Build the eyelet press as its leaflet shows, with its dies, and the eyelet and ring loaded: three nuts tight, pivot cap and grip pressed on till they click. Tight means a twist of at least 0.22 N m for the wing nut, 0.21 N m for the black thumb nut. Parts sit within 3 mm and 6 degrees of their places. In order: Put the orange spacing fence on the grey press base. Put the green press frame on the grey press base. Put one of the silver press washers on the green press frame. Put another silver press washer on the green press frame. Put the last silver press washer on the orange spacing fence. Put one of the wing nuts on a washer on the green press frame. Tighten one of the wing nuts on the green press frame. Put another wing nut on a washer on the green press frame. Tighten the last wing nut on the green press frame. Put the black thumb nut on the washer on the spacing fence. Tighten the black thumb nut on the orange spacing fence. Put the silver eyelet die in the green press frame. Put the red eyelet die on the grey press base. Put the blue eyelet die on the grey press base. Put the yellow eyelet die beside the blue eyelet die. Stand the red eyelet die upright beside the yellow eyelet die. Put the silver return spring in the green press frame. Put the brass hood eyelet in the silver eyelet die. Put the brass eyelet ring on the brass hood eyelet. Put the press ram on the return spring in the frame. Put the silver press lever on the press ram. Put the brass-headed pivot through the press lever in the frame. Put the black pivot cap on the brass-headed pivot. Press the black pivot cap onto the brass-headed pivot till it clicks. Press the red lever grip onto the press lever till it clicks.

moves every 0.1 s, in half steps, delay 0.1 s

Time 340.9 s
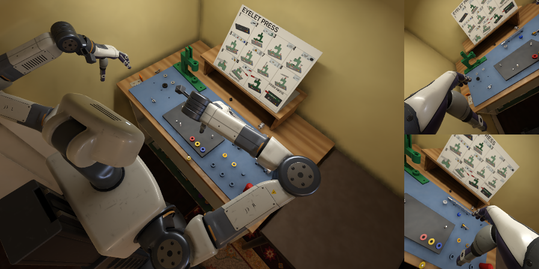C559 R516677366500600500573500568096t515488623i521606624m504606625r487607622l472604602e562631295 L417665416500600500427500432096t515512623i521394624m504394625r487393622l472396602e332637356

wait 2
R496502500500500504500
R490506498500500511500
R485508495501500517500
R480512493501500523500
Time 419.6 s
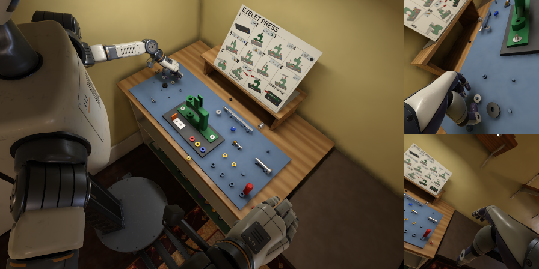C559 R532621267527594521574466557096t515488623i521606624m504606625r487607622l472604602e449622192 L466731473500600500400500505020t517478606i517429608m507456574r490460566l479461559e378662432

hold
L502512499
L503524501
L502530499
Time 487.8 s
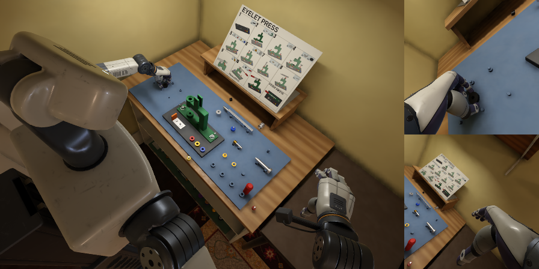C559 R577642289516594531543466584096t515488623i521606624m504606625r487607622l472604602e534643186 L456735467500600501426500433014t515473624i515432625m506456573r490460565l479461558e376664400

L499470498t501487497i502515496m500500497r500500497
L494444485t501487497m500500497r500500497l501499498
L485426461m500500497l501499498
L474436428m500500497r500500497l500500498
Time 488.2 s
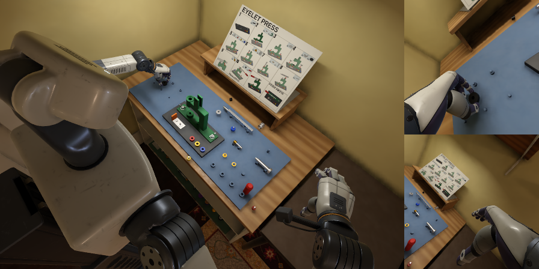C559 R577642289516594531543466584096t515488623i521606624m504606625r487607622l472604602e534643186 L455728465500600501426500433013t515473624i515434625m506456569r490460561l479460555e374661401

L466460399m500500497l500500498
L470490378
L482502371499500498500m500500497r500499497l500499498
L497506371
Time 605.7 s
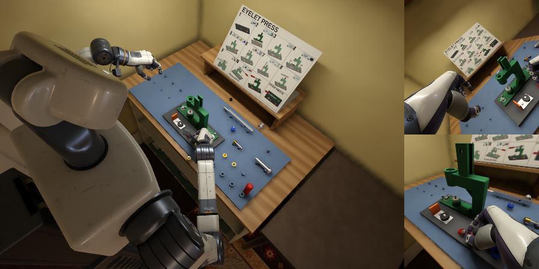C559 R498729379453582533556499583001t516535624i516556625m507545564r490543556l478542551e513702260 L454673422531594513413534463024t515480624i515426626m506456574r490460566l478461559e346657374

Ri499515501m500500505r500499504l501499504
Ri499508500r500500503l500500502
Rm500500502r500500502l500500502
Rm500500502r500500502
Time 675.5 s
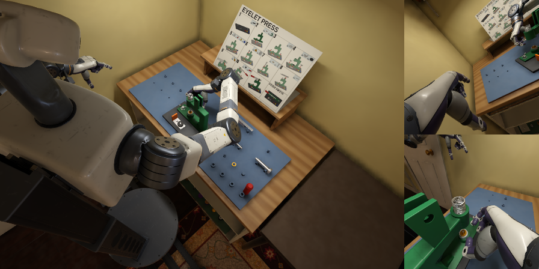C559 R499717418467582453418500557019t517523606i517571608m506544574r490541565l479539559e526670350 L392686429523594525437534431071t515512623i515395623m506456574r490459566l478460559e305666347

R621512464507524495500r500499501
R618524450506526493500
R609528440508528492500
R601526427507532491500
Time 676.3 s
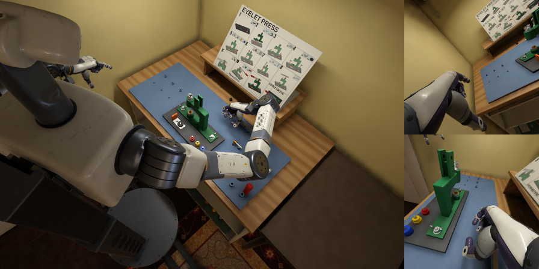C559 R541722397462589474444500583019t517523606i517571608m506544574r490540566l479539559e547671316 L392686429523594525437534431071t515512623i515395623m506456574r490459566l478460559e305667347

R536490376505532491500
R525490379503528492500
R517494386503524492500e517418367
R510502396502520495500e514408390
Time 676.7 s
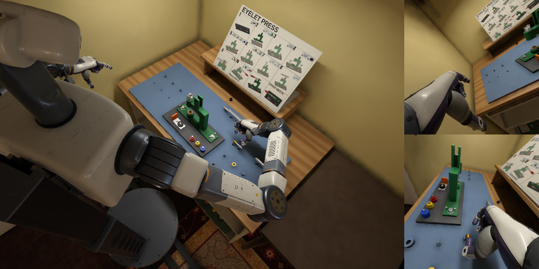C559 R549721374463592486463500593019t517523606i517571608m506544574r490540566l479539559e553663284 L392686429523594525437534431071t515512623i515395623m506456574r490459566l478460559e305666347

R503518405500518496500
R496534413500516496500
R489546437500510496500
R486548462499506498500
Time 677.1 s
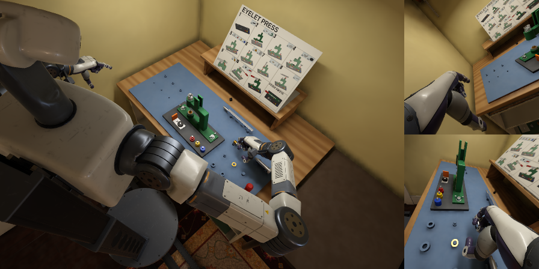C559 R551724355466594492476499597019t517523606i517571608m506544574r490540566l479539559e554647265 L392686429523594525437534431071t515512623i515395623m506456574r490459566l478460559e305666347

R489534485500504500500
hold
hold
hold
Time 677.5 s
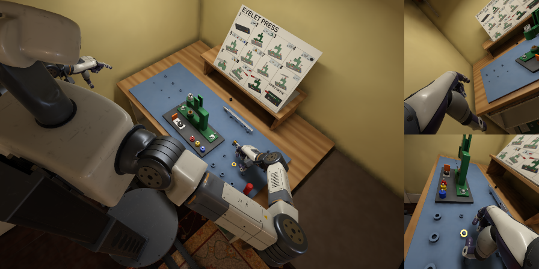C559 R549730350466594493479499598019t517523606i517571608m506544574r490540566l479539559e552648261 L393686429523594525437534431071t515512623i515395623m506456574r490459566l478460559e305666347

hold
hold
hold
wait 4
R494514501
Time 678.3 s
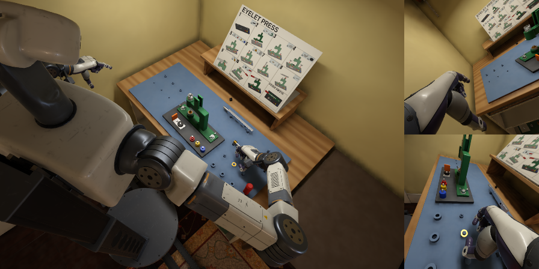C559 R549730350466594493479499598019t517523606i517571608m506544574r490540566l479539559e552648262 L392686429523594525437534431071t515512623i515395623m506456574r490459566l478460559e305666347

R488526498497500499500
R486534497
R488530498
R490526498
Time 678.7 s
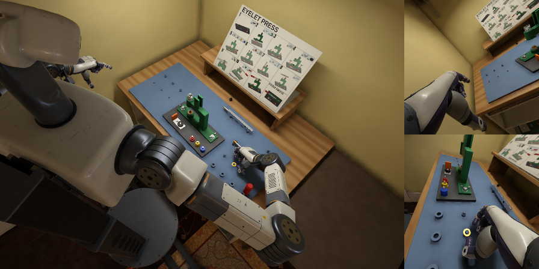C559 R547734350467594492479501598019t517523606i517571608m506544574r490540566l479539559e552650262 L392686429523594525437534431071t515512623i515395623m506456574r490459566l478460559e305666347

R495520498
R497510499
R498504501
hold
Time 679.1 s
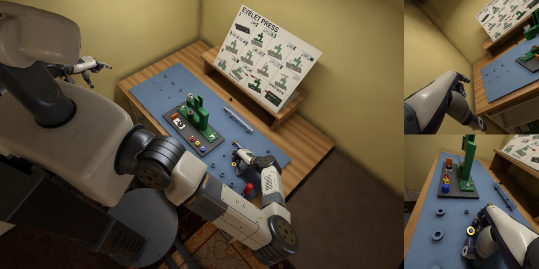C559 R546738349467594492479501598019t517523606i517571608m506544574r490540566l479539559e550654262 L392686429523594525437534431071t515512623i515395623m506456574r490459566l478460559e305666347

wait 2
Rt500501500i500499500
Rt500505500i500495500
hold
Ri500495500
Rt500502500i501495500
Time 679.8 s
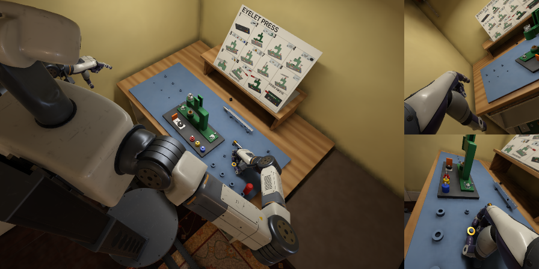C559 R545738349467594492479501598014t517526606i517567608m506544574r490540566l479539559e550654262 L392686429523594525437534431071t515512623i515395623m506456574r490459566l478460559e305666347

Ri501495500
Rt500502500i501495500
Rt500503500i500495500
Rt500504500i500497500
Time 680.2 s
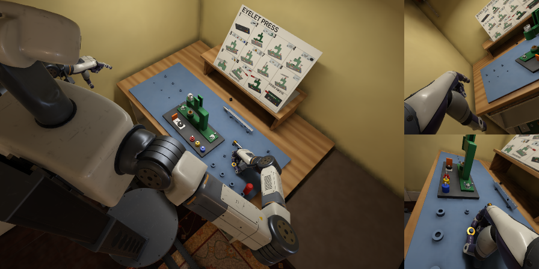C559 R545738349467594492479501598009t517529606i518561608m506544574r490540566l479539559e550654262 L392686429523594525437534431071t515512623i515395623m506456574r490459566l478460559e305666347

Rt500501499i500498498m500500499
Rt501502499i501497498m500500497r500500497l500501498
R500488500500498500500l501500497
R501466502t501503499i501496499m500500497r500500497l501501497
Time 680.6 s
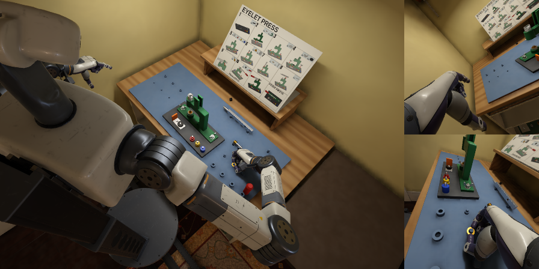C559 R546738349467594492479501598006t518530606i518560608m506544572r490540564l478539558e550654262 L392686429523594525437534431071t515512623i515395623m506456574r490459566l478460559e305666347

R494444522499492503500t500502499m500500497r500500497l501501498
R483432553501486506500m500500497l500501498
R468438583499478509500m500500497r500501498
R453454600498474510500
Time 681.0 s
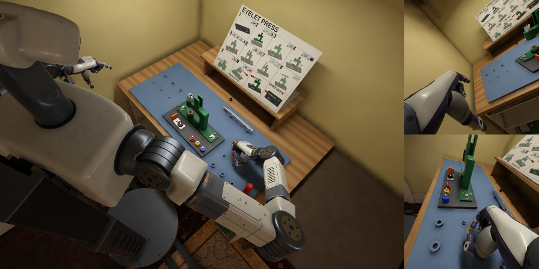C559 R543727356465593490472500596006t518531607i519560608m506544569r491540561l479540555e553650264 L392686429523594525437534431071t515512623i515395623m506456574r490459566l478460559e305666347

R443468611494468511500
R439478613494464511500m500500499r499501498l500501499
R435482619495462513500
R433486620494460511500
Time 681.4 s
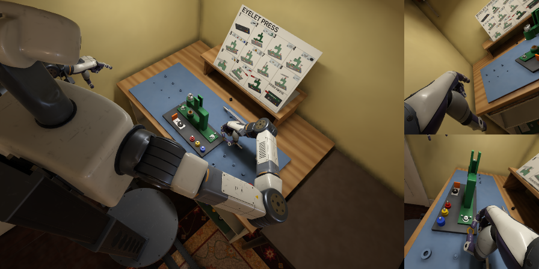C559 R532721376462590478452501588006t518531607i519560608m507544567r490541560l479541554e552665284 L393686429523594525437534431071t515512623i515395623m506456574r490459566l478460559e305666347

R432490620492460512500
R430492617491460510500
R424494613491464510500
R420496608492466508500
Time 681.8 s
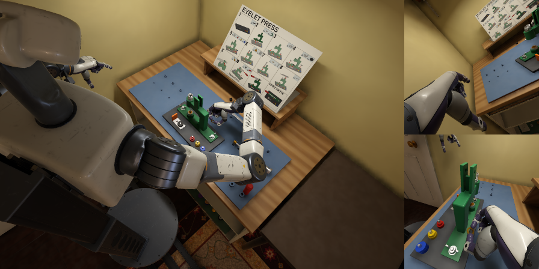C559 R520720396462585465432500574006t518531607i519560608m507544567r490541559l478541553e544674317 L393686429523594525437534430071t515512623i515395623m506456574r490459566l478460559e305666347

R415500591493470505500
R414506565494476502500
R427512529496484502500
R450514495498492501500
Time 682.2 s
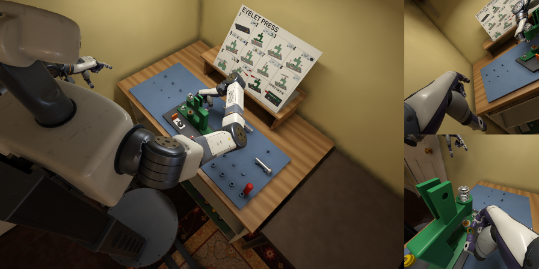C559 R504720413467582453418500558006t518531607i519560608m507544567r490541559l478541553e530671345 L392686429523594525437534430071t515512623i515395623m506456574r490459566l478460559e305666347

R472512481499496503500
hold
hold
hold
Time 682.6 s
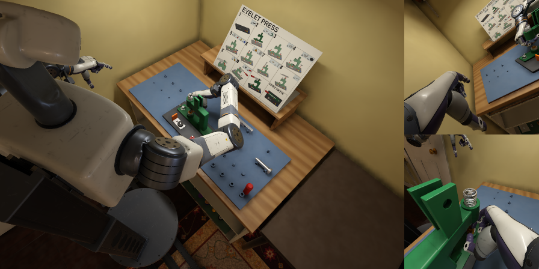C559 R497722412468581450416500554006t518531607i519560608m507544567r490541559l478541553e528673346 L393686429523594525437534431071t515512623i515395623m506456574r490459566l478460559e305666347

hold
hold
hold
hold
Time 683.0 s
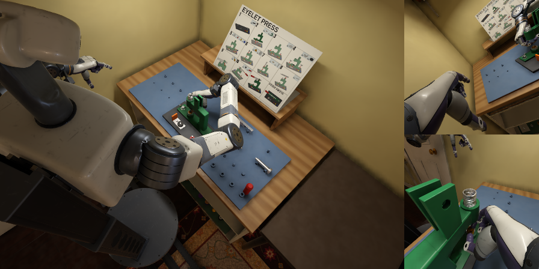C559 R497722412468581450416500554006t518531607i519560608m507544567r490541559l478541553e528673346 L392686429523594525437534431071t515512623i515395623m506456574r490459566l478460559e305666347

hold
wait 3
Rt498502498
hold
hold
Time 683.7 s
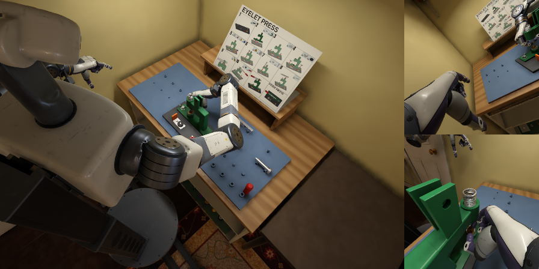C559 R497722412468581450416500554006t518531607i519560608m507544567r490541559l478541553e528673346 L392686429523594525437534431071t515512623i515395623m506456574r490459566l478460559e305666347

hold
hold
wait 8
R492502501
R484504504501502497500
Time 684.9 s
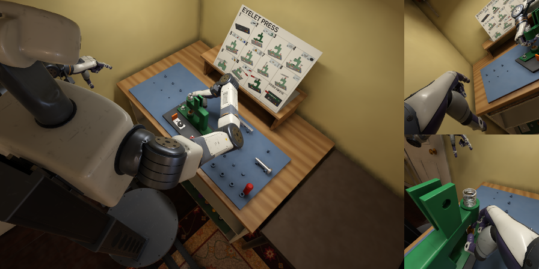C559 R497722412468581450416500554006t517531606i519560609m507544567r490541559l478541553e528673346 L392686429523594525437534431071t515512623i515395623m506456574r490459566l478460559e305666347

R481506506
R483508505
R489506505
R496506502t501502499
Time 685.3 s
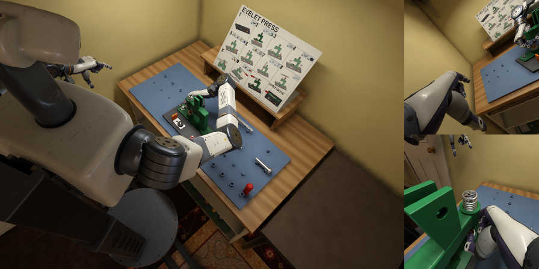C559 R493723413468581451417501555006t517531606i519560609m507544567r490541559l478541553e526674346 L392686429523594525437534431071t515512623i515395623m506456574r490459566l478460559e305666347

R500504500
R500508500
R500510500
R500510500
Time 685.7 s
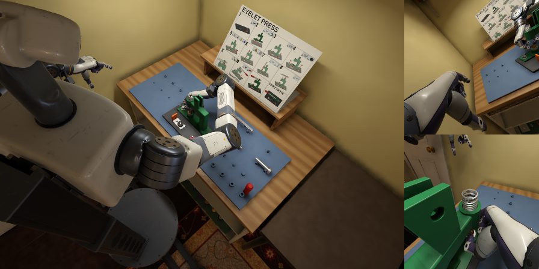C559 R493724413468581451417501555006t518531607i519560608m507544567r490541559l478541553e526674346 L392686429523594525437534431071t515512623i515395623m506456574r490459566l478460559e305666347

R500506500
R500502500
hold
hold
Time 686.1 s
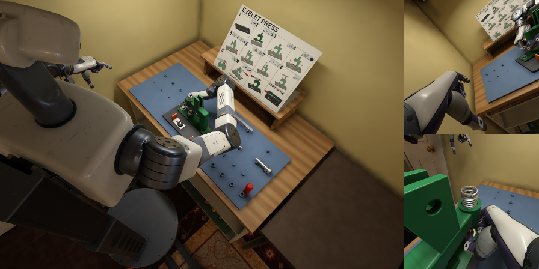C559 R493725413468581451417501555006t518531607i519560609m507544567r490541559l478541553e525674346 L392686429523594525437534431071t515512623i515395623m506456574r490459566l478460559e305666347

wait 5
Rt499501499i500497499
Rt500501500i500499500
R501500502t500499500i500501500
Rt500496501i500504500
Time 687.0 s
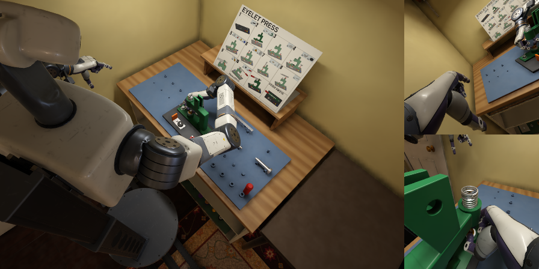C559 R493725413468581451417501555006t518531607i518560609m507544567r490541559l478541553e525675346 L392686429523594525437534431071t515512623i515395623m506456574r490459566l478460559e305666347

Rt500494501i500507500
Rt499493500i499510499m500500504r500499503l500499502
Rt499495500i499507499m500500506r500498503l500498503
Rt499498498m500500506r500498504l500499502
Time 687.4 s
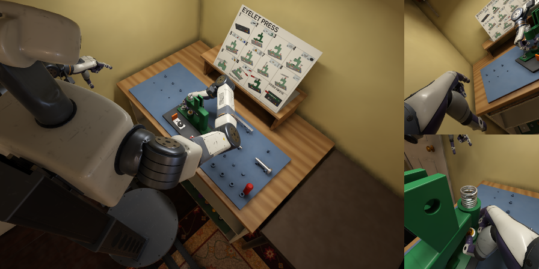C559 R493725413468581451417501555015t518525608i518567608m507544567r490541559l478541554e525674347 L392686429523594525437534431071t515512623i515395623m506456574r490459566l478460559e305666347

Rt500500499r500499503l500500502
Rt500500499m500500502l501500502
R500498500r500500502
R504490505l501500502
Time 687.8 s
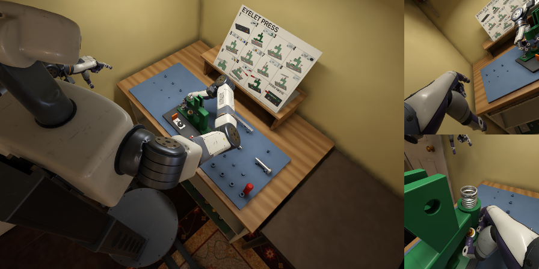C559 R493725413468581451417501555019t517523606i517571608m506544574r490539564l478540557e525674347 L392686429523594525437534431071t515512623i515395623m506456574r490459566l478460559e305666347

R509478511r500501501
R513462521r500501501
R515448524l500499501
R515424526
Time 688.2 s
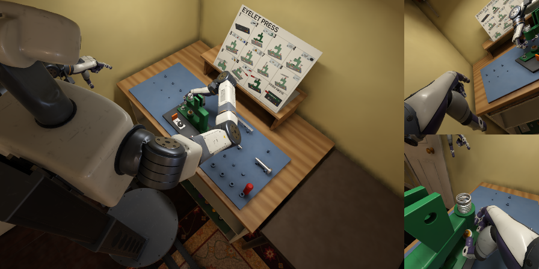C559 R495720416468581451417501555019t517523606i517571608m506544574r490540566l479540559e526672348 L392686429523594525437534431071t515512623i515395623m506456574r490459566l478460559e305666347

R513404521e523462514
R507390510
R498386496
R492384486
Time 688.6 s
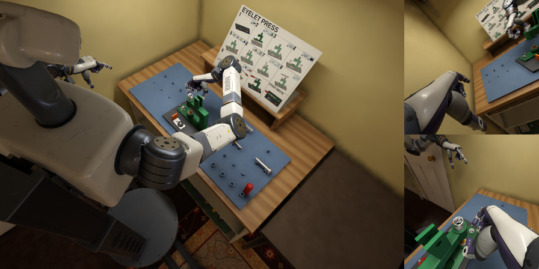C559 R497701419468581451417501555019t517523606i517571608m506544574r490540566l478539560e529666351 L392686429523594525437534431071t515512623i515395623m506456574r490459566l478460559e305667347

R488388483
R488402483
R492424486
R496456491
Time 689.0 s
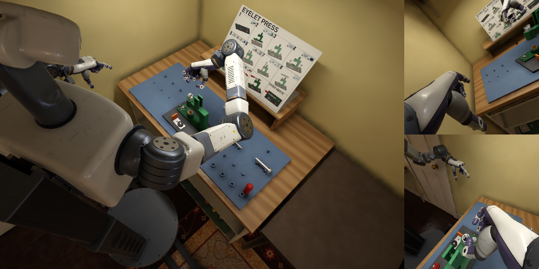C559 R495680416469582451417501555019t517523606i517571608m506544574r490540566l478539560e534662350 L392686429523594525437534431071t515512623i515395623m506456574r490459566l478460559e305667347

hold
hold
hold
hold
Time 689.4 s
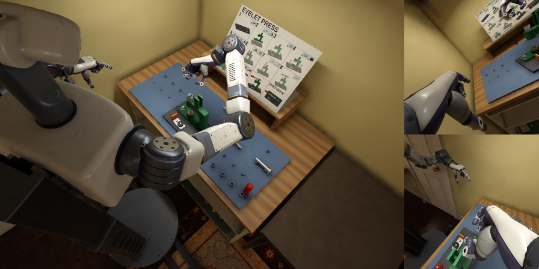C559 R494676415468581451417501555019t517523606i517571608m506544574r490540566l478539560e535660350 L392686429523594525437534431071t515512623i515395623m506456574r490459566l478460559e305667347

B499499500
B496491500
R500500500 B490478500
B482464499
B479456499
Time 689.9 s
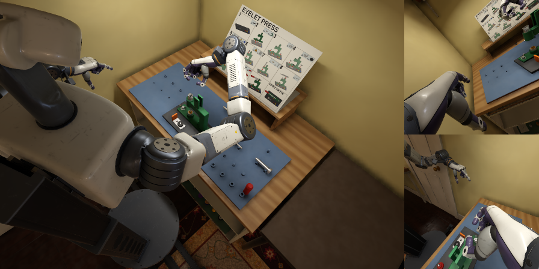C559 R496677413469581451416501555019t517523606i517571608m506544574r490540566l478539560e538660347 L394687427524594525437534430071t515512623i515395623m506456574r490459566l478460559e308667344

B479456499
B483465500
B491480500
hold
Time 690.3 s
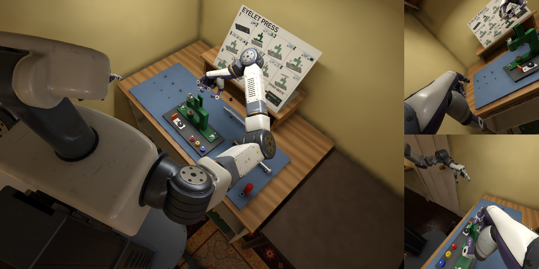C559 R511676397468581451417500555019t517523606i517571608m506544574r490540566l478539560e551660333 L409685411523594526436534431071t515512623i515395623m506456574r490459566l478460559e321667330

hold
hold
hold
hold
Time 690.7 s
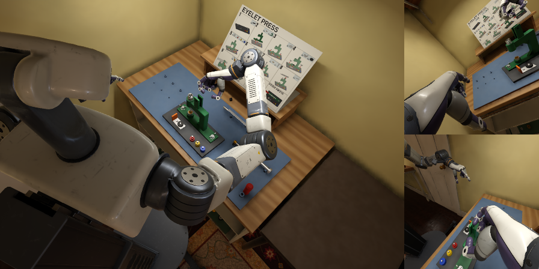C559 R511676397468581451417501555019t517523606i517571608m506544574r490540566l478539560e552660332 L409687411523594525437534431071t515512623i515395623m506456574r490459566l478460559e322667329

hold
hold
hold
hold
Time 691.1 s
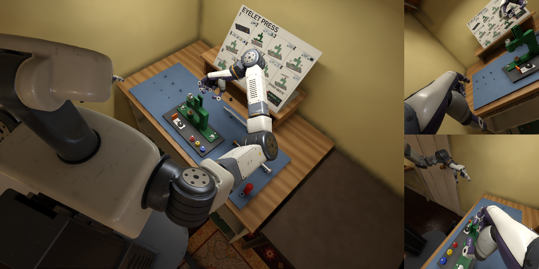C559 R512676397468581451417501555019t517523606i517571608m506544574r490540566l478539560e552660332 L410686411523594525437534431071t515512623i515395623m506456574r490459566l478460559e322667329

hold
hold
hold
hold
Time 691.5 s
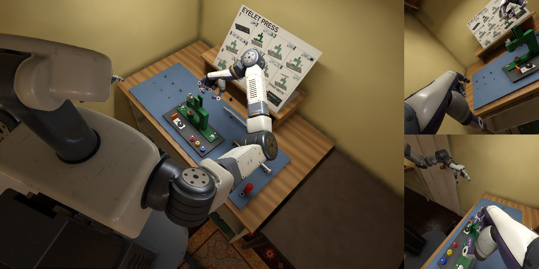C559 R511676397468581451417501555019t517523606i517571608m506544574r490540566l478539560e552660332 L410686411523594525437534431071t515512623i515395623m506456574r490459566l478460559e322667329

hold
R500480500
R500464500
R500466500
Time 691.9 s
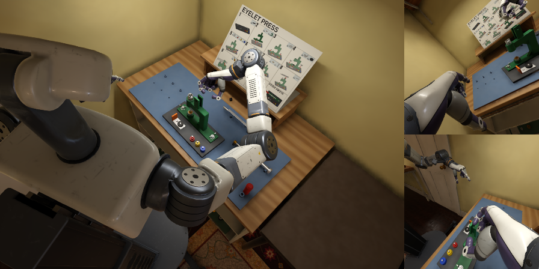C559 R511676397468581451417501555019t517523606i517571608m506544574r490540566l478539560e552660332 L409686411523594525437534431071t515512623i515395623m506456574r490459566l478460559e322667329

hold
hold
hold
hold
hold
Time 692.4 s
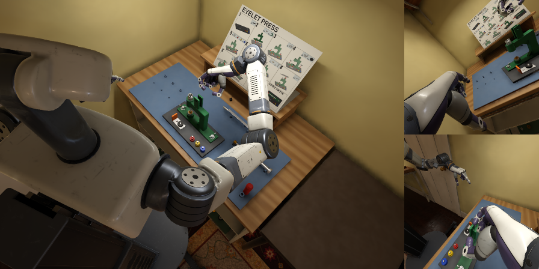C559 R511671397468581451417501555019t517523606i517571608m506544574r490540566l478539560e552658333 L409686411523594525437534431071t515512623i515395623m506456574r490459566l478460559e322667329

Rt500498504i498503506
Rt500489513i497514514
Rt502477517i498527516
Rt498469512i500529509
Rt499476505
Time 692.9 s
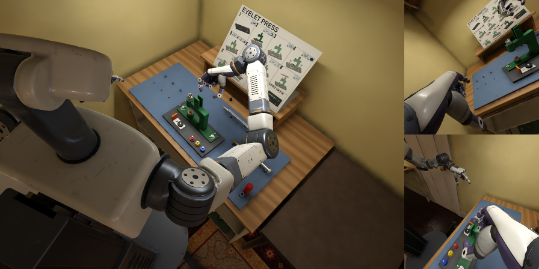C559 R511671397468581451417501555030t517517615i515580619m506544574r490540566l478539560e552658333 L409686411523594525437534431071t515512623i515395623m506456574r490459566l478460559e322667329

Rt498488500i501507499
Rt499496499
hold
hold
R516508487501508502500t500505501i500495501
